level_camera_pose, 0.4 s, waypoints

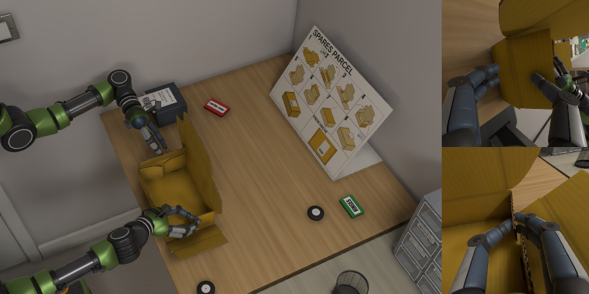R -79 1312 778, 86 43 27, 30 0 -95, 0, tips 0 -9 145, 12 5 146, -12 6 146. L -189 1259 1003, 54 68 -50, 5 -61 -79, 51, tips 0 34 146, 12 -34 147, -12 -34 147. Base. Camera 2121, 0 78 63, 100 0 0
R480828445586543527530500405000t500500500i500500500m500500500 L453815501554568450505439421051t500500500i500500500m500500500 B500500500

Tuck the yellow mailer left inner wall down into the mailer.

R480829445587540528530500405000t500516492i500488494m500486494 L453819495552570451508439421003t500472491i500523495m500523495
